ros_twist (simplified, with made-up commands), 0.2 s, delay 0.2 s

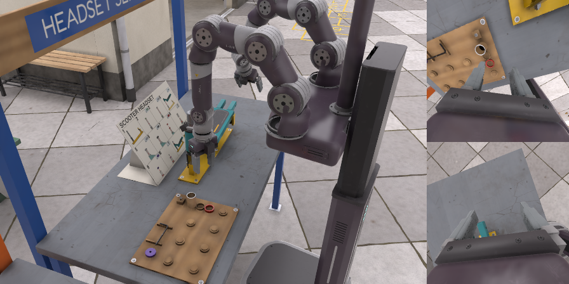R 451 -375 211, 2 -54 -84, -100 -2 0, 94. L 348 210 161, 0 0 -100, -34 -94 0, 55. Base. Camera -263 1145 1008, 43 -71 -55, -86 -51 -1

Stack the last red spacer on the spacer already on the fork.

right_twist: {linear: {x: -0.001, y: 0.002, z: 0.001}, angular: {x: 0.00, y: 0.00, z: 0.00}}
right_gripper: {position: 0.094}
left_twist: {linear: {x: -0.080, y: 0.067, z: -0.160}, angular: {x: -0.01, y: -0.03, z: 0.61}}
left_gripper: {position: 0.055}
cmd_vel: {linear: {x: 0.000, y: 0.000}, angular: {z: 0.00}}
